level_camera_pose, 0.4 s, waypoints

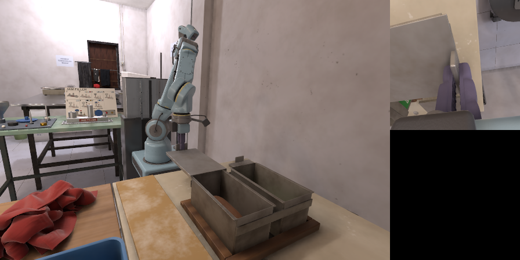R -39 233 688, 2 100 -1, -46 2 89, 5. Base. Camera 354, 1 24 97, 100 -4 0
R490558422502600499454502589005 B500500500

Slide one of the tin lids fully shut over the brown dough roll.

R491559420503600499454502589000
